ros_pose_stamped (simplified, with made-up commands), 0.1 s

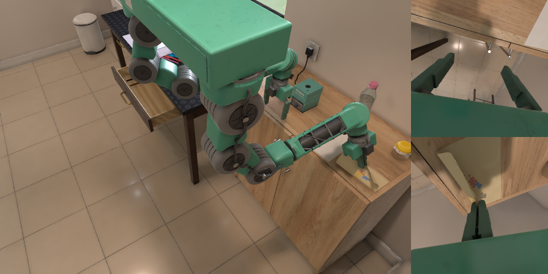R 505 -387 854, 18 -37 -91, 98 0 19, 2. L 402 0 908, 0 0 -100, 0 -100 0, 104. Base. Camera -309 -656 1752, 33 59 -74, 85 -52 -4
right_pose: {position: {x: 0.5047, y: -0.3873, z: 0.8543}, orientation: {x: 0.703, y: 0.679, z: -0.067, w: 0.201}}
right_gripper: {position: 0.0016}
left_pose: {position: {x: 0.4019, y: 0.0001, z: 0.9080}, orientation: {x: -1.000, y: 0.000, z: 0.000, w: 0.000}}
left_gripper: {position: 0.1040}
base: {forward: 0.0000, left: 0.0000, turn_left: 0.000}

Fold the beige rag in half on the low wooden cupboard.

right_pose: {position: {x: 0.5330, y: -0.3872, z: 0.8475}, orientation: {x: 0.691, y: 0.697, z: -0.146, w: 0.124}}
right_gripper: {position: 0.0004}
left_pose: {position: {x: 0.4029, y: -0.0001, z: 0.9082}, orientation: {x: -1.000, y: 0.000, z: 0.000, w: 0.000}}
base: {forward: 0.0000, left: 0.0003, turn_left: 0.000}
